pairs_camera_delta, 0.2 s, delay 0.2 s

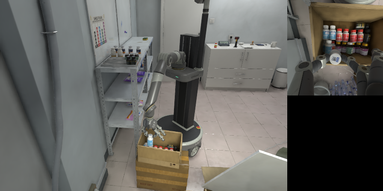R 56 328 1440, 4 85 52, 97 10 -24, 31, tips 0 -28 175, 30 114 166, 0 27 178, -30 112 167. Base. Camera 1577, -3 -89 -46

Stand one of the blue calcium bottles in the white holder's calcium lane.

position x=-1 y=-31 z=-16 rotation rx=-4.5 ry=-0.2 rz=+0.7 grip=-15 thumb thumb_x=+0 thumb_y=+3 thumb_z=-1 index index_x=+0 index_y=+0 index_z=+0 middle middle_x=+0 middle_y=-4 middle_z=-1 ring ring_x=+0 ring_y=+0 ring_z=+0 | base forward=+0 left=+0 turn_left=+0.0
